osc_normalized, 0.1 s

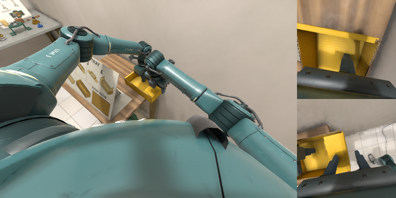R 474 120 78, 21 -8 -97, -32 -95 1, 52. L 556 245 15, -6 2 -100, 92 -39 -6, 0. Base. Head 22 56. Camera 92 25 554, 52 21 -83, 37 -93 0

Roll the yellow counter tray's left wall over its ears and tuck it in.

[0.012, 0.009, -0.054, -0.003, -0.002, -0.006, 0.05, 0.000, 0.000, 0.000, 0.000, 0.000, 0.000, 1.00, 0.000, 0.000, 0.000, 0.000, 0.000]
